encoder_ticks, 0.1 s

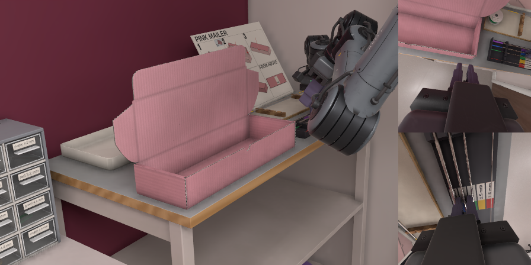R joints 26 8 -9 71 62 -102 38, 538 -328 18, -1 0 -100, -100 8 1, 13. L joints 27 17 -66 118 4 -99 61, 422 -17 148, 56 -2 -83, -4 -100 0, 14. Torso joints 511. Base. Camera -98 1099 464, 58 -75 -31, -80 -60 -5
2340,2137,1945,2855,2749,883,2485,13,2357,2242,1294,3393,2098,925,2744,14,511,0,0,2048

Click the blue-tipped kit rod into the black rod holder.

2339,2160,1917,2882,2750,847,2493,13,2358,2242,1294,3393,2098,925,2744,14,511,0,0,2048
